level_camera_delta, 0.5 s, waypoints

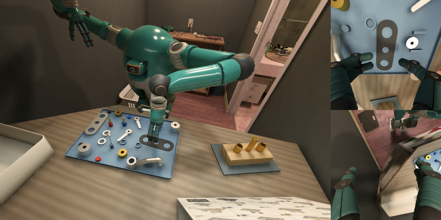R -432 235 837, 0 100 -1, 83 -1 -55, 126, tips 0 -75 146, 12 74 147, -12 74 147. L -2 479 431, 0 100 -1, 26 1 97, 52, tips 0 36 135, 12 -34 134, -12 -34 134. Base. Camera 545, 4 63 78, 100 -7 0

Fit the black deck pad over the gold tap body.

R500500500 L501516499499505501502t500500499i500499500m500499500
